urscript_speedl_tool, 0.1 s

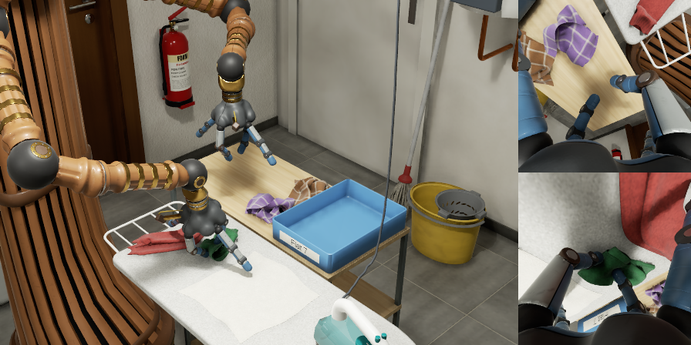R -165 1224 1621, 9 98 19, 64 -21 74, 30, tips 0 -17 178, 146 0 158, 0 33 178, -146 0 158. L -97 1086 1923, 0 100 0, -63 0 -78, 34, tips 0 27 179, 146 0 157, 0 -27 179, -146 0 158. Base. Camera 2124, -1 52 86, 100 2 0

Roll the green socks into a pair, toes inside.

speedl(in_tool([-0.002, 0.011, 0.011, -0.09, -0.05, -0.01]), a=5) # right
rq_move(219) # right
set_thumb([0.000, 0.000, 0.000]) # right
set_index([0.000, 0.000, 0.000]) # right
set_middle([0.000, 0.000, 0.000]) # right
set_ring([0.000, 0.000, 0.000]) # right
speedl(in_tool([0.000, 0.000, 0.000, 0.00, 0.00, 0.00]), a=5) # left
rq_move(210) # left
set_thumb([0.000, 0.000, 0.000]) # left
set_index([0.000, 0.000, 0.000]) # left
set_middle([0.000, 0.000, 0.000]) # left
set_ring([0.000, 0.000, 0.000]) # left
set_base([0.000, 0.000, 0.00])
